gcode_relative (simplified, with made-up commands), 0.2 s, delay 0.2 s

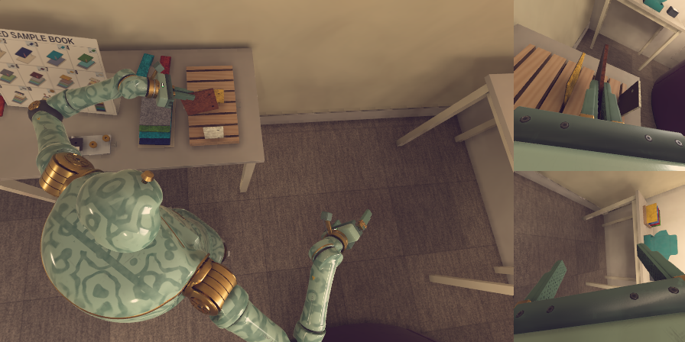R 478 -488 204, 82 -21 -53, 46 -30 84, 110. L 509 219 179, 62 -64 -46, -66 -74 14, 6. Base. Camera 166 -213 1102, 27 8 -96, 59 -80 10

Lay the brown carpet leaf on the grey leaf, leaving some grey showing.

T2 G91 G1 X-10.5 Y14.2 Z5.7 A-6.2 B0.6 C4.3 S0.5
